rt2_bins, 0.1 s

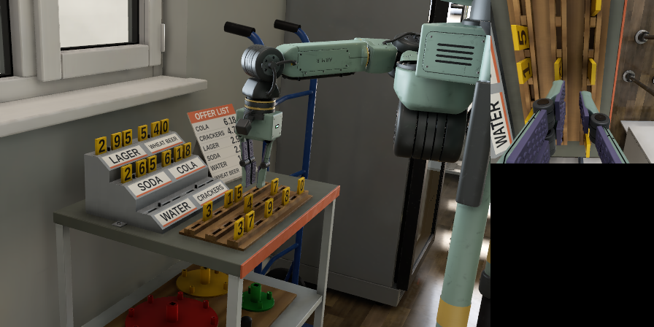R 582 -1 102, 1 0 -100, -99 -17 -1, 16. Base. Camera -98 968 485, 57 -77 -28, -80 -60 5

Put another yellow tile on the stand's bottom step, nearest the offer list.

0 123 124 123 128 128 128 221 128 128 128
